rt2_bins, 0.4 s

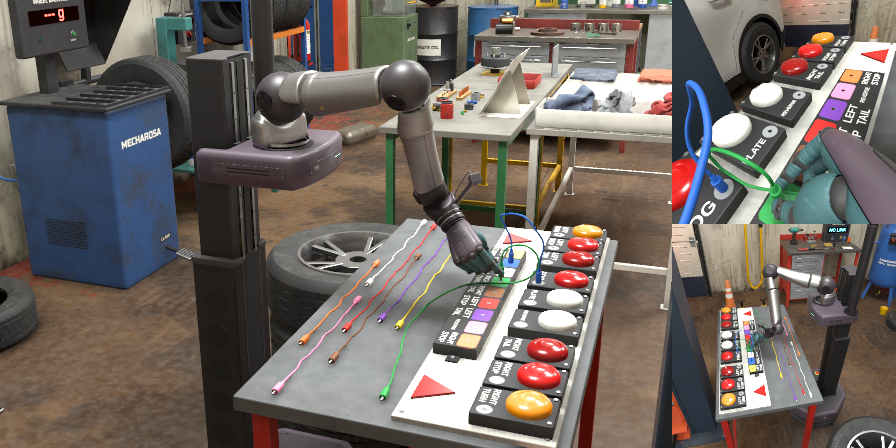R 555 48 67, 65 26 -72, 26 -96 -10, 0, tips 10 36 124, 16 57 126, 7 45 63, -10 43 56, -22 42 51. Base. Camera 877 -1640 764, -37 87 -33, 92 38 -2

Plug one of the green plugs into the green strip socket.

0 128 127 121 126 128 128 255 128 128 128 128 128 128 128 128 128 128 128 128 128 128 128 128 128 128
